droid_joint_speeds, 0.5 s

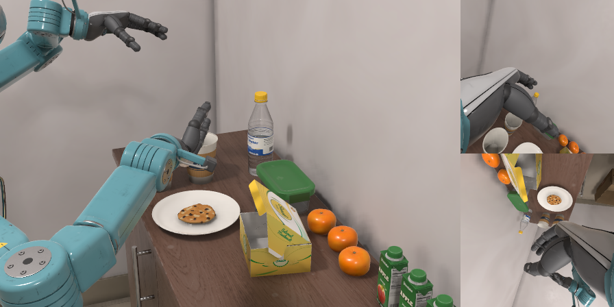R joints 104 72 -81 126 -75 16 11, 548 -142 327, 65 62 44, 3 56 -83, 29, tips 15 18 125, 21 63 126, 4 63 125. L joints 107 53 -51 138 49 -97 141, 522 177 392, 70 -61 -36, -67 -74 -3, 96, tips 15 12 123, 21 -106 124, 4 -106 125. Torso joints 190. Camera 230 -1253 799, 28 86 -43, 95 -32 -1

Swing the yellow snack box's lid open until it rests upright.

[-1.30, -0.28, 0.87, -0.01, 0.49, -0.56, -0.17, 0.87, 0.001, 0.019, -0.002, 0.001, -0.004, -0.001, 0.000, -0.004, -0.001, 0.00, 0.00, 0.00, 0.00, 0.00, 0.00, 0.00, 0.00, 0.000, 0.000, 0.000, 0.000, 0.000, 0.000, 0.000, 0.000, 0.000, 0.000]
